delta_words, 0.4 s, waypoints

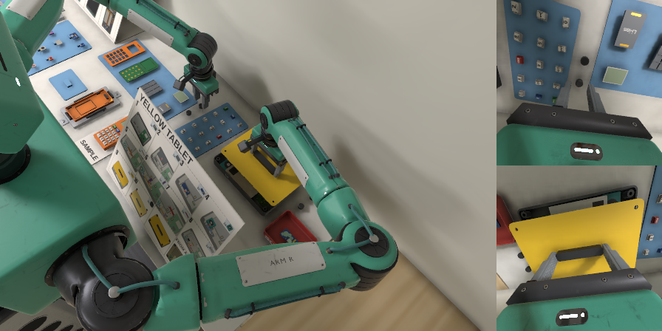R 150 879 509, 0 100 -1, -67 1 74, 89. L -48 906 734, 0 100 -1, -67 0 75, 32. Base. Camera 948, 10 87 49, 99 -11 0

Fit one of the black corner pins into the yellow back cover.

R left 14 down 8 near 6 tipaway 0 close 10 L right 1 down 18 away 1 B500500500
